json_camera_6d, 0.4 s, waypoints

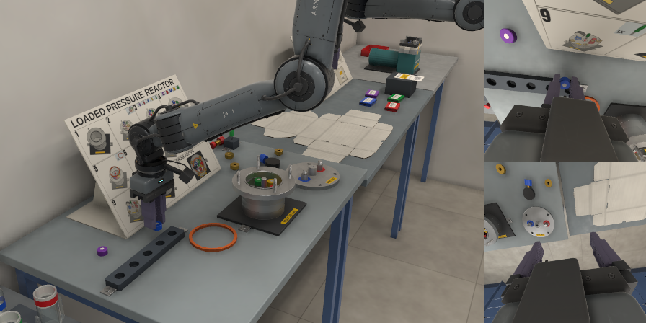R 242 -265 1514, -1 90 43, 47 -38 80, 94. L -200 133 1209, -2 91 42, 54 -35 77, 22. Base. Camera 1510, 1 -90 -43
{"right": {"position": [0.242, -0.265, 1.514], "rotation": [-0.884, -0.209, 0.417, 0.467, -0.376, 0.801], "gripper": 0.094}, "left": {"position": [-0.200, 0.133, 1.209], "rotation": [-0.843, -0.240, 0.481, 0.537, -0.350, 0.767], "gripper": 0.022}, "base": [0.000, 0.000, 0.000]}

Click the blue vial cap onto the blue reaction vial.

{"right": {"position": [0.242, -0.265, 1.514], "rotation": [-0.884, -0.209, 0.418, 0.467, -0.376, 0.800], "gripper": 0.094}, "left": {"position": [-0.135, 0.074, 1.217], "rotation": [-0.323, -0.405, 0.855, 0.946, -0.130, 0.296], "gripper": 0.016}, "base": [0.000, 0.000, 0.000]}
